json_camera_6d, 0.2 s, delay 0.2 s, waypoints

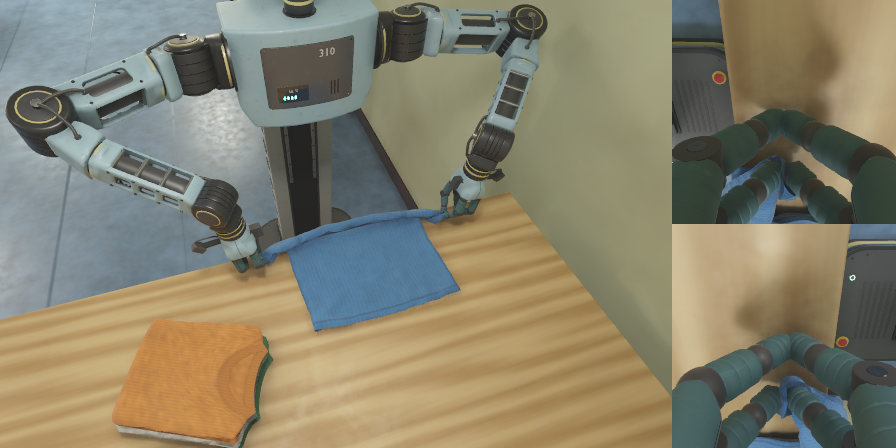R -192 87 859, 12 56 82, -30 -76 57, 0, tips 19 -1 131, 19 8 133, -19 8 133, -19 -8 133. L 298 -34 956, -15 63 76, 30 76 -57, 0, tips 19 4 131, 19 -5 133, -19 -7 133, -19 7 133. Base. Camera 1567, 1 -60 -80
{"right": {"position": [-0.192, 0.087, 0.859], "rotation": [-0.946, 0.316, -0.076, -0.301, -0.764, 0.571], "gripper": 0.000, "thumb": [0.019, -0.001, 0.131], "index": [0.019, 0.008, 0.133], "middle": [-0.019, 0.008, 0.133], "ring": [-0.019, -0.008, 0.133]}, "left": {"position": [0.298, -0.034, 0.956], "rotation": [0.942, -0.146, 0.303, 0.302, 0.764, -0.571], "gripper": 0.000, "thumb": [0.019, 0.004, 0.131], "index": [0.019, -0.005, 0.133], "middle": [-0.019, -0.007, 0.133], "ring": [-0.019, 0.007, 0.133]}, "base": [0.000, 0.000, 0.000]}

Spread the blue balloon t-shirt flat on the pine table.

{"right": {"position": [-0.192, 0.087, 0.856], "rotation": [-0.945, 0.319, -0.071, -0.301, -0.763, 0.572], "gripper": 0.000, "thumb": [0.019, 0.026, 0.111], "index": [0.019, -0.034, 0.099], "middle": [-0.019, -0.035, 0.098], "ring": [-0.019, 0.035, 0.098]}, "left": {"position": [0.298, -0.033, 0.953], "rotation": [0.941, -0.146, 0.304, 0.303, 0.763, -0.571], "gripper": 0.000, "thumb": [0.019, -0.023, 0.112], "index": [0.019, 0.038, 0.097], "middle": [-0.019, 0.037, 0.097], "ring": [-0.019, -0.037, 0.097]}, "base": [0.001, 0.000, 0.000]}
